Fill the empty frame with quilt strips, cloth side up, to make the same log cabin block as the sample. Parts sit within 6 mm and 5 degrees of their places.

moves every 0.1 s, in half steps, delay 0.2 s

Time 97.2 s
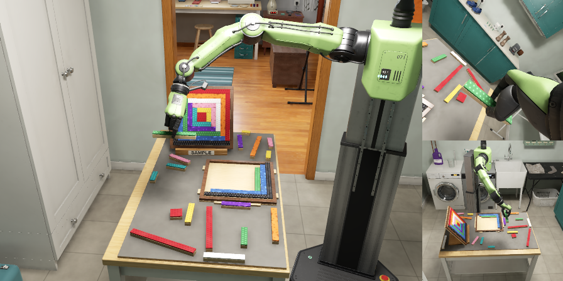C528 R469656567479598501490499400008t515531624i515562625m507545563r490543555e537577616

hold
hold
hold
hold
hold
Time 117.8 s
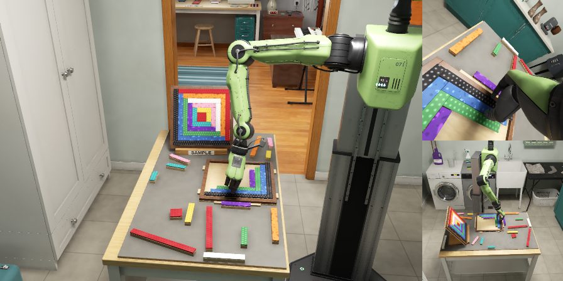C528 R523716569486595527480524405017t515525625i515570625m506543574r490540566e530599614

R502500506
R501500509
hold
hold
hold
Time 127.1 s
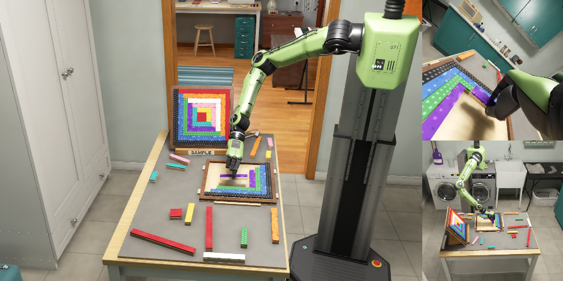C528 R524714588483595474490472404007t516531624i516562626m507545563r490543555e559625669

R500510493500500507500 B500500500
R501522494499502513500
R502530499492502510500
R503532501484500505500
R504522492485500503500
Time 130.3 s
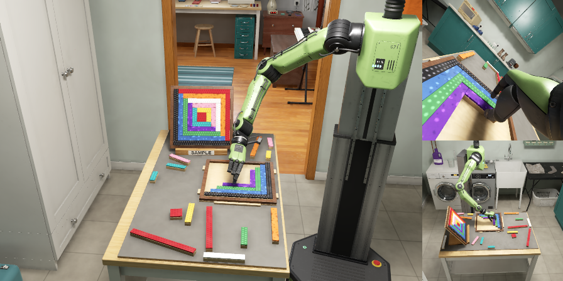C528 R524717586477593470493468406017t516525625i515570626m506543573r490540565e565633669

R407474545524500522500
R407476547525506520500r500500501
R409476551523510521500
R409476551520514520500
R410476552518518519500
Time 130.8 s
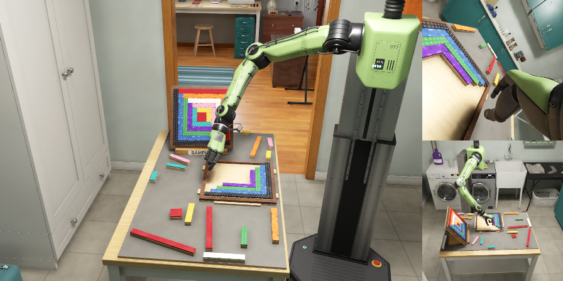C528 R498709599460591493497491400017t516525625i515570626m507543574r490540566e552616665

R412474556518520519500
R416472558515522519500
R420470557512524518500
R435474547509520518500
R455480534506514513500
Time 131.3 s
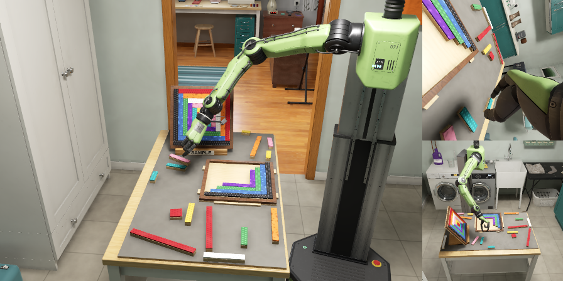C528 R476702614447584513481504402017t516525625i515570626m507543574r490540566e548610662

R474488519503510508500
R490494507
hold
hold
hold
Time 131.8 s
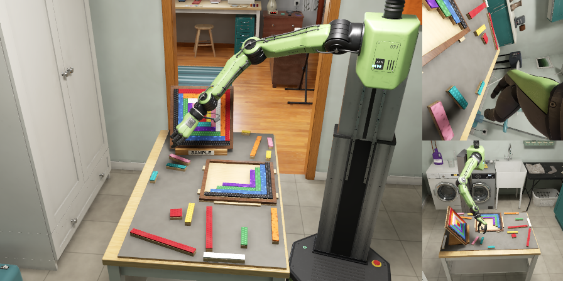C528 R464697623441577525469507405017t516525625i515570626m507543574r490540566e547609661

hold
R502500499
hold
R503500501
hold
R502500499
hold
R500504500
R500516500e500516500
R500532500e499530498
R499546498e501546502
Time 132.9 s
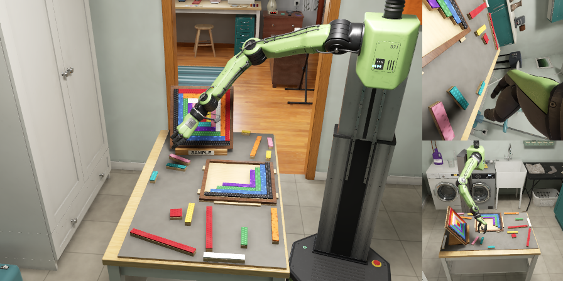C528 R465698623441577524469506405017t516525625i515570626m507543574r490540566e547610661

R499552498e507558503
R499552498e506556501
R500546500e503548501
R500540500e497536499
R499526498e492520496
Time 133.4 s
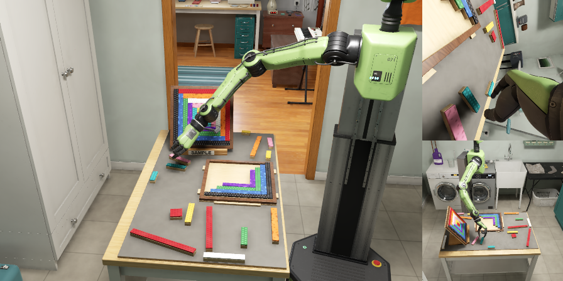C528 R465711623441577524469506405017t516525625i515570626m507543574r490540566e548623661

R499510498e493506497
hold
hold
hold
hold
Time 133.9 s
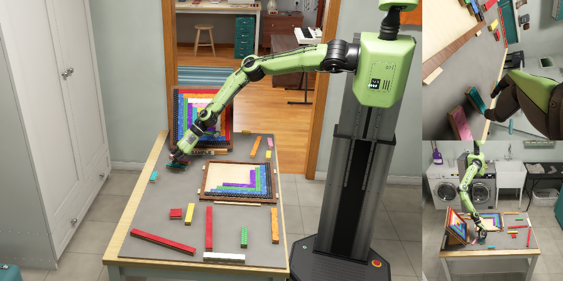C528 R464716623441577524469506405017t516525625i515570626m507543574r490540566e547628661

R501516502496500501500
R502532503492500503500
R503534501493500504500
R502530499496500505500
R502524499498500504500
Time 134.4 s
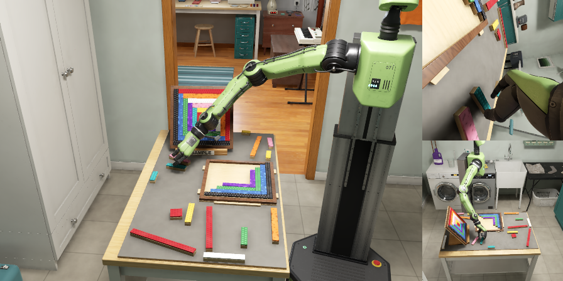C528 R465720623440577522469503405017t516525625i515570626m507543574r490540566e549633661

R502518499
hold
R500502500501500502500
hold
R500500500
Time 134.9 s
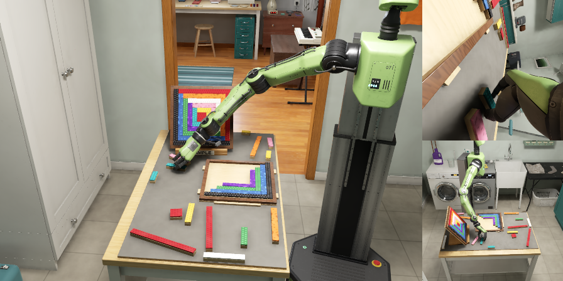C528 R465725623438576520469500405017t516525625i515570626m507543574r490540566e553642660

Rt500505500i500494500
Ri500493500
Rt499505500i500493500
Rt499505500i500492500
Rt499500500i500497499
Rt501507498i501491497m500500499r500500499
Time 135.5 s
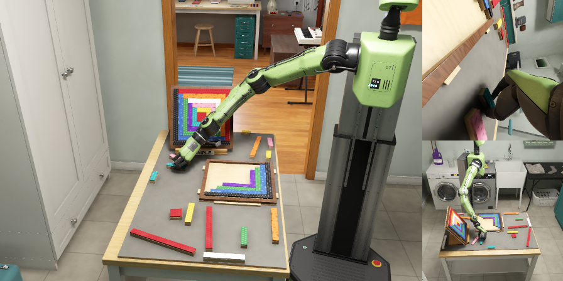C528 R465725623438576521469500405010t516529625i515565626m507543574r490540566e553642660

Rt502514496i503486495m500500497r500500497
Rt502519494i503483494
R500496500m500500497r500500497
R500484500501500497500t502519494i502482494m500500497r500500497
R501470497504496495500m500500497
